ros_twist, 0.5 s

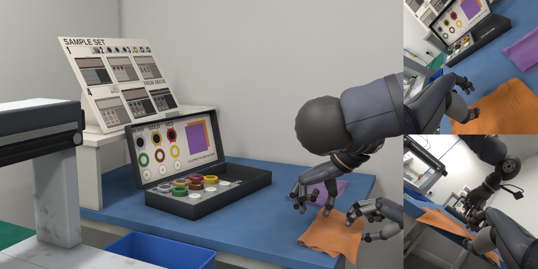R 423 49 17, 78 24 -57, 55 17 82, 24, tips 15 26 124, 24 65 125, 6 66 125, -10 40 66, -21 39 60. L 517 78 47, 2 1 -100, -96 -29 -3, 39, tips 15 -19 124, 24 -74 125, 6 -73 126, -10 -40 66, -22 -39 59. Base. Camera 27 961 432, 69 -70 -20, -71 -70 0

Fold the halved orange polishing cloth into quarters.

right_twist: {linear: {x: 0.000, y: 0.000, z: 0.000}, angular: {x: 0.00, y: 0.00, z: 0.00}}
right_gripper: {position: 0.009}
right_thumb: {thumb_x: 0.001, thumb_y: 0.013, thumb_z: -0.003}
right_index: {index_x: -0.001, index_y: -0.012, index_z: -0.002}
right_middle: {middle_x: -0.001, middle_y: -0.009, middle_z: -0.002}
right_ring: {ring_x: 0.001, ring_y: 0.000, ring_z: -0.005}
right_little: {little_x: -0.001, little_y: 0.001, little_z: -0.003}
left_twist: {linear: {x: 0.000, y: 0.000, z: 0.000}, angular: {x: 0.00, y: 0.00, z: 0.00}}
left_gripper: {position: 0.039}
left_thumb: {thumb_x: 0.000, thumb_y: 0.000, thumb_z: 0.000}
left_index: {index_x: 0.000, index_y: 0.000, index_z: 0.000}
left_middle: {middle_x: 0.000, middle_y: 0.000, middle_z: 0.000}
left_ring: {ring_x: 0.000, ring_y: 0.000, ring_z: 0.000}
left_little: {little_x: 0.000, little_y: 0.000, little_z: 0.000}
cmd_vel: {linear: {x: 0.000, y: 0.000}, angular: {z: 0.000}}
